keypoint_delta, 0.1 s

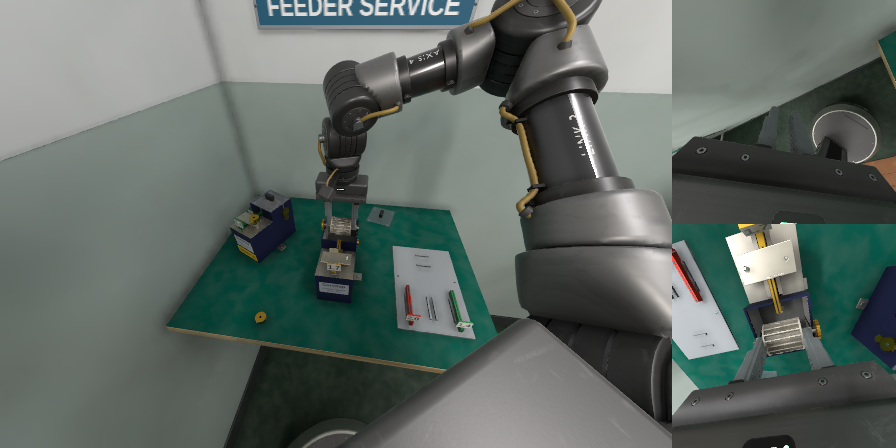R 13 365 425, 0 100 0, -99 0 14, 49. L -335 203 29, -47 85 -23, 65 51 56, 16. Base. Head -26 42. Camera 525, 0 66 75, 100 0 0

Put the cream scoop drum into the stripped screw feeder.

R499501500490500502510500499 L500500500 B500500500 E501500
